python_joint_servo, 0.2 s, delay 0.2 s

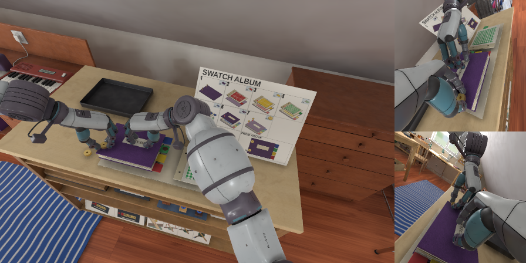R joints 87 36 -58 94 107 -68 -55, 693 4 99, -5 29 -96, -15 95 29, 26, tips 21 35 153, 30 81 155, 6 82 154. L joints 115 58 -98 125 59 -52 40, 636 119 92, -1 0 -100, -80 60 1, 15, tips 21 -39 153, 33 -75 154, 9 -75 154. Torso joints 407. Base. Camera 369 -301 672, 61 19 -77, 37 -92 7
right.servo_j([1.515, 0.632, -1.020, 1.647, 1.868, -1.178, -0.962])
right.gripper.move(0.026)
right.move_thumb(0.021, 0.035, 0.153)
right.move_index(0.030, 0.081, 0.155)
right.move_middle(0.006, 0.082, 0.154)
left.servo_j([2.009, 1.005, -1.702, 2.180, 1.028, -0.908, 0.701])
left.gripper.move(0.015)
left.move_thumb(0.021, -0.039, 0.153)
left.move_index(0.033, -0.075, 0.154)
left.move_middle(0.009, -0.075, 0.154)
torso.move(0.407)
base.move(0.000, 0.000, 0.000)

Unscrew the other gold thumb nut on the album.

right.servo_j([1.509, 0.630, -1.019, 1.642, 1.871, -1.176, -0.971])
right.gripper.move(0.030)
right.move_thumb(0.021, 0.031, 0.153)
left.servo_j([1.942, 0.877, -1.642, 2.255, 0.739, -1.433, 1.510])
left.gripper.move(0.000)
left.move_thumb(0.025, -0.051, 0.149)
left.move_index(0.032, -0.070, 0.153)
left.move_middle(0.009, -0.071, 0.152)
